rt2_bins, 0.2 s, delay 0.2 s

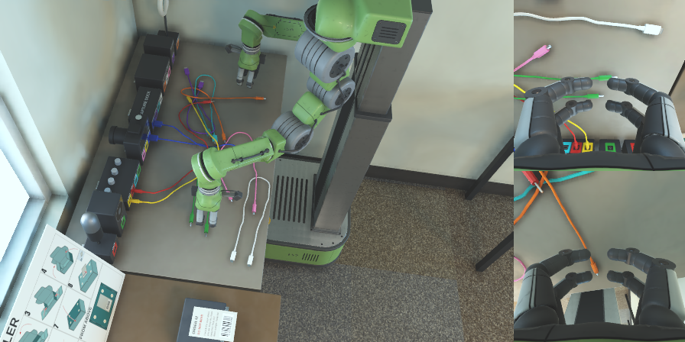R 284 -115 67, 1 0 -100, -17 -98 0, 21, tips 18 -18 131, 18 18 131, -18 18 131, -18 -18 131. L 328 453 74, 0 0 -100, 0 100 0, 18, tips 18 17 131, 18 -17 130, -18 -17 130, -18 17 130. Base. Camera 207 1142 1337, 0 -57 -82, -99 -11 8

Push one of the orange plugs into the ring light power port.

0 123 131 119 127 128 138 213 128 128 128 128 128 128 128 128 128 128 128 128 128 128 128 128 128 128 219 128 128 128 128 128 128 128 128 128 128 128 128 128 128 128
